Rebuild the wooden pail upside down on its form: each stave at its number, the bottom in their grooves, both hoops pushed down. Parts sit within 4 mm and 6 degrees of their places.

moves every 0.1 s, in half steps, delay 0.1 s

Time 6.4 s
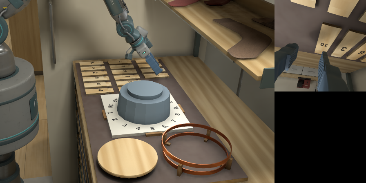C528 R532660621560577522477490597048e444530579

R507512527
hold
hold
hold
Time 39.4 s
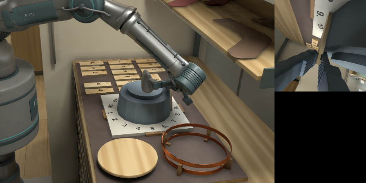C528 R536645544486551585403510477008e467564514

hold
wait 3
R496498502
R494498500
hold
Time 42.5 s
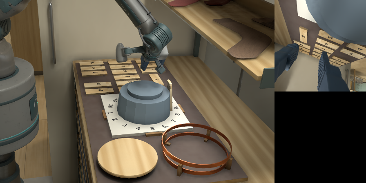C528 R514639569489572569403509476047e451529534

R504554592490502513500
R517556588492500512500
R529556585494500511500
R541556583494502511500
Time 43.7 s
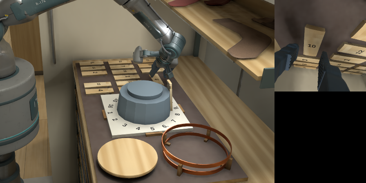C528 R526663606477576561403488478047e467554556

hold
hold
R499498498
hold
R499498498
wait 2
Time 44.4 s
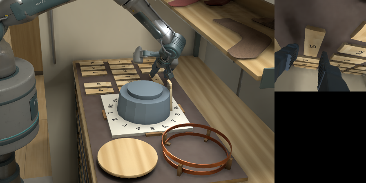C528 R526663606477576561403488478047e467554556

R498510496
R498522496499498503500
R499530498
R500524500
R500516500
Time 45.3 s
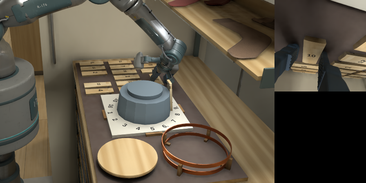C528 R527669605476576561403488477046e469560556

hold
hold
hold
hold
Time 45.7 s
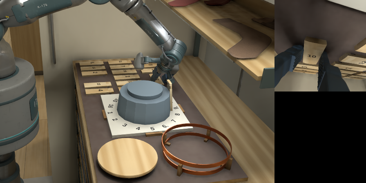C528 R527670605476576561403489477037e469560556

hold
R496492500
R493482499498502501500
R487474495490504496500
R477472486480504489500
R463470474472504484500
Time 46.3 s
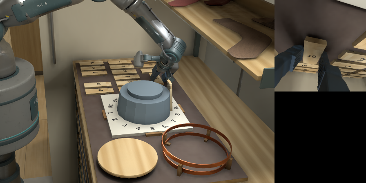C528 R526667605477577559403488478037e468556556

R450468464467504483500
R445468458465504484500
R447468457462504488500
R451472455461504490500
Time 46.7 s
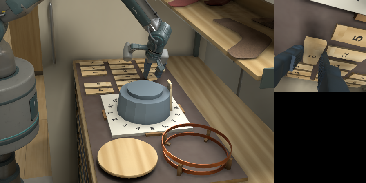C528 R518662599489590542401496484037e457537559

R458472457461504490500
R463474457462504492500
R470474459462504492500
R474478459460504493500
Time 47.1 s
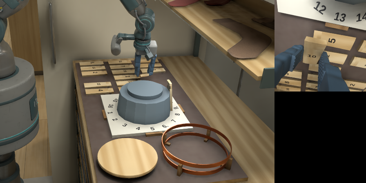C528 R509656590497598519401499488037e446525562

R479480461460502493500
R483482464459502495500
R487480464459502495500
R488482466459502495500
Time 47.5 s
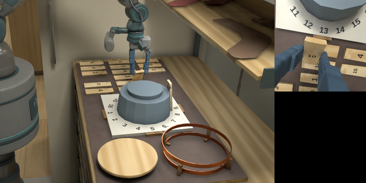C528 R505653583502600493401501490037e440520566

R491484467461500495500
R493486468461500495500
R496488469460500497500
R497490471460500497500
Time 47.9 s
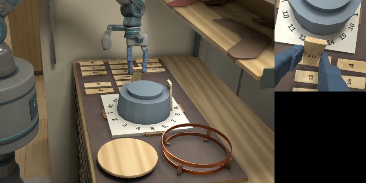C528 R503650576505594466400501490037e438521571

R499492472462500497500
R497494473462498497500
R498496475462498497500
R500502478468498496500
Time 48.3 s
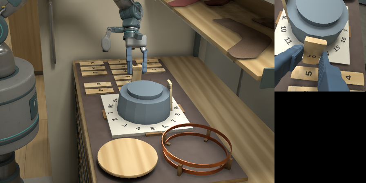C528 R503648571506582443401500490037e441526578

R501504482478498499500
R500502489488500498500
hold
R497498497500500500500
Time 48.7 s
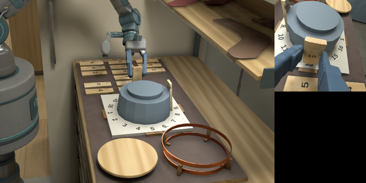C528 R503649568508571430401500489037e444531583

hold
R499498498
R502502488
R504508472502500499500
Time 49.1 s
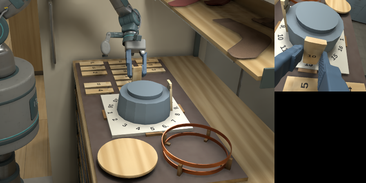C528 R503649568508571430401500489037e444531583

R505512465
R505508472
R502506484
hold
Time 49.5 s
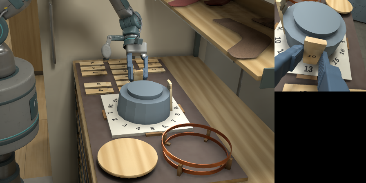C528 R504652563508571430401500489037e445532580

R497500497500500500510
R497498499500500500508
hold
hold
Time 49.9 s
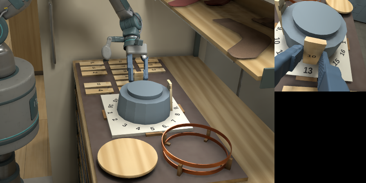C528 R504652562508571430401500489043e446532580

R497498499
R496498500
R494498500
hold
hold
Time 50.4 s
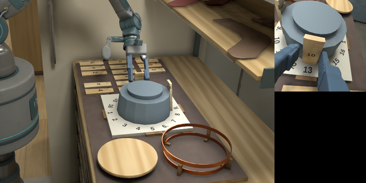C528 R504652563508571430401500489045e446532580

hold
R496494510
R492490523500498500479
R494482522503486501500
R496478510503476503500
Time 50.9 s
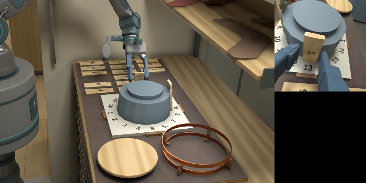C528 R503652565508571430401500489045e445532582

R497474499506468504500
R498474496507464506500
R499474498508460508500
R499474498508460508500
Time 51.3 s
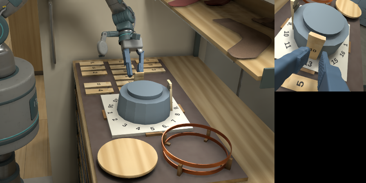C528 R503647566520574435405498469024e439525580

R499478498508462508500
R500478496508462508500
R501482497508462508500
R501482497508462508500
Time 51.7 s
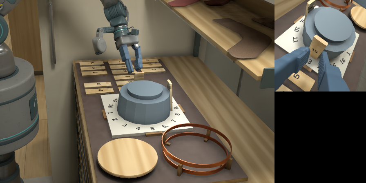C528 R503643566532578446418495443024e432516574

R499484498508462508500
R501484497508462508500
R500486496507462506500
R500488494507462506500
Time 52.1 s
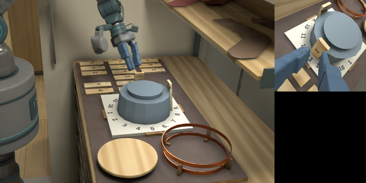C528 R504640566541582460436495423024e426510568

R500490494509462505500
R501490493509462505500
R501492491509462505500
R500492489508462503500
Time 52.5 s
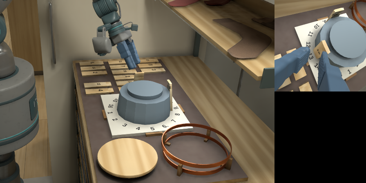C528 R504638565546585477460497409024e421506561

R501492487508462503500
R499494483509462501500
R501496478509462501500
R498498475511460500500
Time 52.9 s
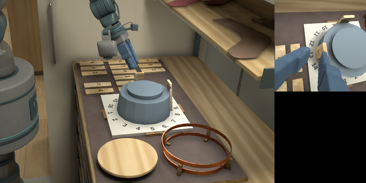C528 R505637563549587494486501401024e418504554

R502496473510462498500
R501498476511464495500
R501502482509472496500
R500502489507480495500
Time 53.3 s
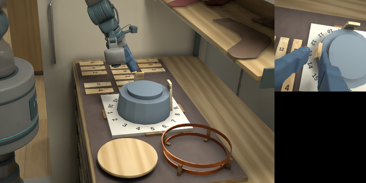C528 R505637558549586514513508401024e418503546

R499500498503488497500
hold
R498498501500500500500
hold
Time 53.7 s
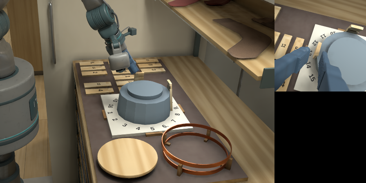C528 R505637556549585521523511403024e420504543

hold
hold
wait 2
R496500502
hold
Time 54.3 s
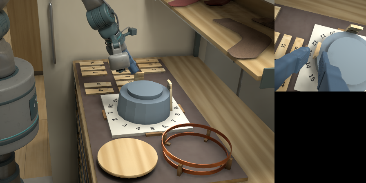C528 R506637556549585521523511403024e420504543

hold
hold
R507514506
R518532512502502499500
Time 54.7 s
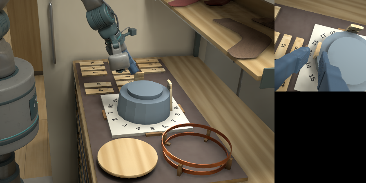C528 R505638556549585521523511403024e420504543

R523540514
R520532511
R508518510
R503506507
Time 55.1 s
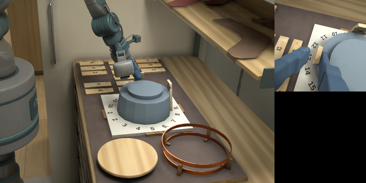C528 R510645559549585521522512403024e428509544

R500500504
hold
hold
R498498501500500500476
hold
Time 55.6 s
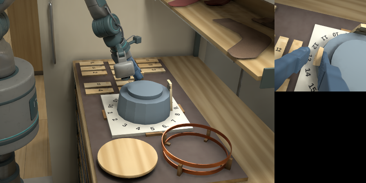C528 R510646559549584521522512403024e429510545

hold
hold
hold
hold
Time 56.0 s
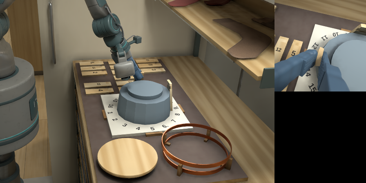C528 R510646560549585521522512403008e430510545

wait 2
R495488504
R496480506500502500500
R504472509500512500500
R516472508501524502500
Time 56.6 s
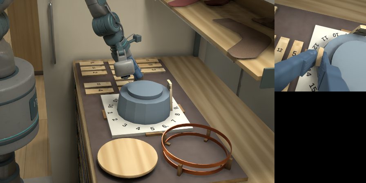C528 R510644560549585521521512403008e428509545

R533470506503534501500
R545468503502538499500
R550468501501540497500
R552472500501540497500
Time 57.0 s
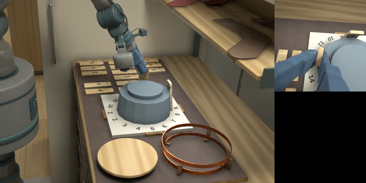C528 R516639561552585511501513401008e426507548

R549480497501540497500
R543486495501540497500
R536494493501540497500
R531500491500540500500
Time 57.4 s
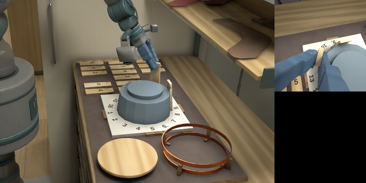C528 R526635561554584497473514405008e429509552

R527510487500540500500
R524516485498540501500
R521520483498540501500
R518522481498540501500
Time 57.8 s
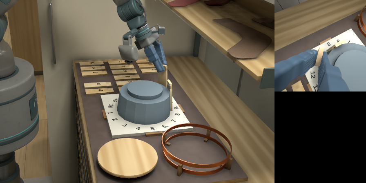C528 R532637558551584482447514416008e434514556

R515522479496540502500
R510522478497538503500
R504514483497532503500
R498508490498522501500
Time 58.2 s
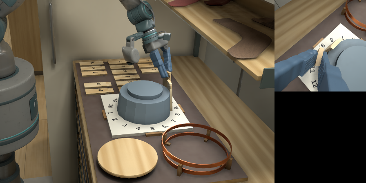C528 R536642555542585468426512434008e442521560

hold
R495500498500504500500
R497498499
hold
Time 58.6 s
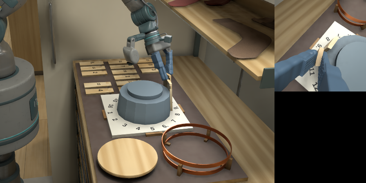C528 R536643553538585463419511442008e444523561

hold
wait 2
R499496498
hold
hold
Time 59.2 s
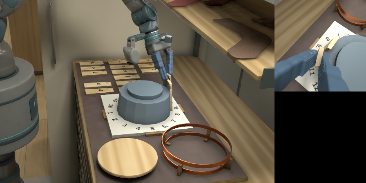C528 R536643553538585463419511442008e444523561

hold
R491504493
R485510489503500501500
R485510485
R490504487
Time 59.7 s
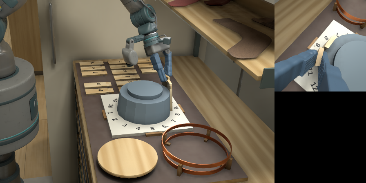C528 R535645552537585464419511442008e444523560

R494504490
R496502495500500500512
hold
R499498498
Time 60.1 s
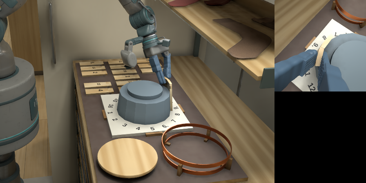C528 R534646550537586464419511442008e444522559

hold
R497498499
R496498500
R495498498
hold
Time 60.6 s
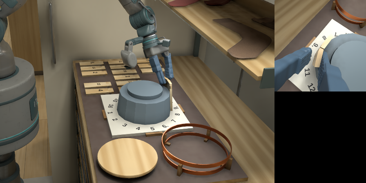C528 R534646550537586464419511442020e444522559

hold
hold
R493488505
R487476510
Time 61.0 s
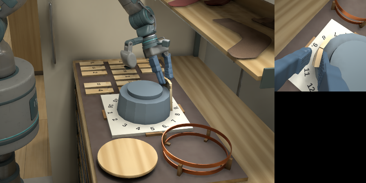C528 R534646550537586464419511442020e444522559

R479456517
R471446523501500502527
R457456537501492508500
R441480551502482514500
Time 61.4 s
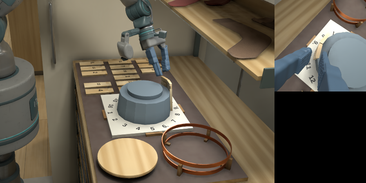C528 R529638554537586464419511442020e439518560

R427502563500476522500
R419512571497474525500
R419518575495474528500
R421522576491474530500
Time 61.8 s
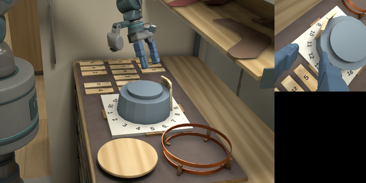C528 R515638567530590469429499429047e432513563

R427526574491476530500
R432526572491476530500
R438526569492476532500
R441526570492478534500
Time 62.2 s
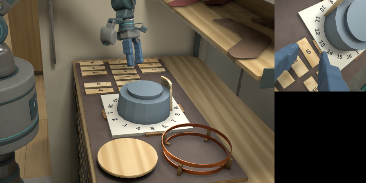C528 R501644582517593466445481419047e431515572

R445526571492478534500
R450526571494478533500
R453526569496478532500
R456526571497480534500
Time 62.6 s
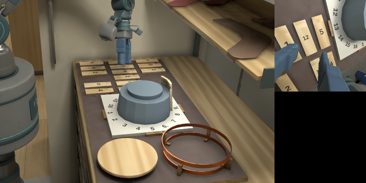C528 R491649597501593463464465413047e433521582

R461524573499482535500
R466524575501482534500
R471524575504482535500
R475524575506484534500
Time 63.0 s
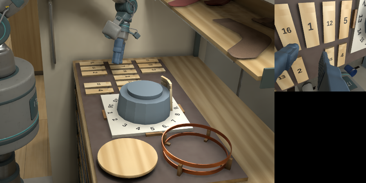C528 R483655612484591461486458410047e437531592

R482522577510484535500
R488520581512484534500
R498518583516484532500
R509518588519486529500
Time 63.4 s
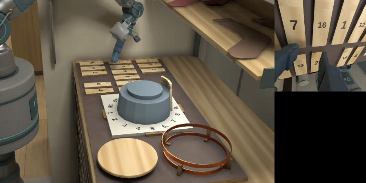C528 R480659629467587463506463407047e442545601

R526516589525486524500
R539512588530486520500
R543508567527490513500
R537506543519496505500
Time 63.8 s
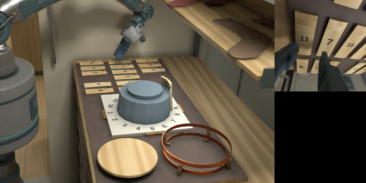C528 R486663647456586473522481404047e448564607

R523502519511500500500
R509500505
R499498498502500499500
hold
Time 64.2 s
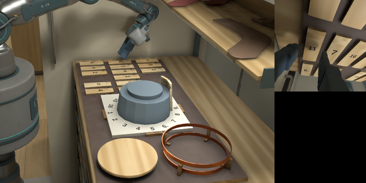C528 R490664651455587478523487403047e451573608

hold
R498510496499500498500
R500524494497502497500
R498530494
R498524496
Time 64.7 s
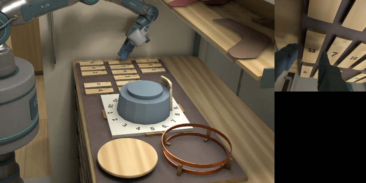C528 R490666651456587478522486404047e451575608

R497516499
R496508502
hold
hold
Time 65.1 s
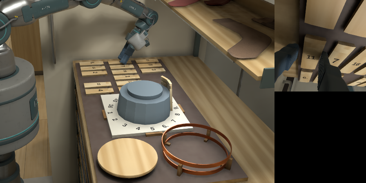C528 R490670651456587477522486403047e451578609

R497500497
R497500497500500500480
hold
hold
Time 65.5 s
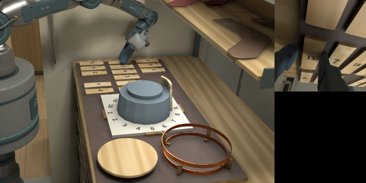C528 R490671652456587478522486403045e451578609

hold
hold
hold
R498502494
